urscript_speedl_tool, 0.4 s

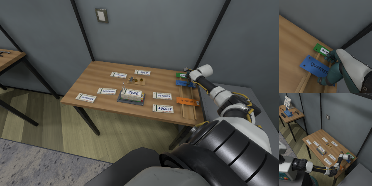R 384 615 642, -8 100 6, 21 -4 98, 68, tips 15 6 124, 21 88 126, 4 89 125, -13 89 122, -27 86 110. Base. Head -34 49. Camera 662, 1 77 64, 100 -1 0

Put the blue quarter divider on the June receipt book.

speedl(in_tool([0.000, -0.010, 0.042, 0.09, -0.07, 0.05]), a=5)
rq_move(80)
set_thumb([0.000, 0.008, 0.000])
set_index([0.000, -0.005, 0.000])
set_middle([0.000, -0.008, 0.000])
set_ring([0.000, -0.007, 0.000])
set_little([0.000, -0.006, 0.001])
set_base([0.000, 0.000, 0.000])
set_head([0.00, 0.00])
